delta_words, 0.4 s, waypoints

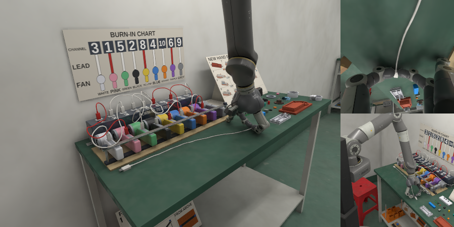R 299 331 717, 27 93 24, -39 -12 91, 5, tips 0 -18 157, 30 109 170, 0 11 159, -30 112 167. Base. Camera 341, -2 33 94, 100 7 0

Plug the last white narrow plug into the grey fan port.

R right 1 up 18 near 1 tipaway 0 close 5t500503499i500503498m500498499r500491505 B500500500
